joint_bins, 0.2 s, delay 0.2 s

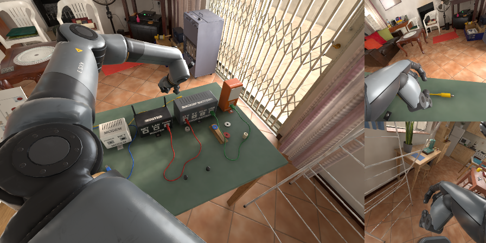R joints 92 85 -79 123 -92 115 -8, 415 -268 284, 28 -2 -96, -40 -91 -9, 7, tips 17 30 107, 25 63 109, 6 44 75, -13 40 67. L joints 76 72 -99 72 -115 65 -52, 624 470 73, 27 -3 -96, 4 -100 4, 11, tips 17 -27 108, 26 -66 109, 6 -44 75, -13 -40 67. Torso joints 664. Base. Head 35 50. Camera 113 44 614, 53 37 -77, 57 -82 0

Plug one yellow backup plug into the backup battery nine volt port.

128 127 128 127 128 128 128 20 128 128 128 128 128 128 128 128 128 128 128 128 128 128 128 127 128 128 128 30 128 128 128 128 128 128 128 128 128 128 128 128 128 128 128 128 128 128
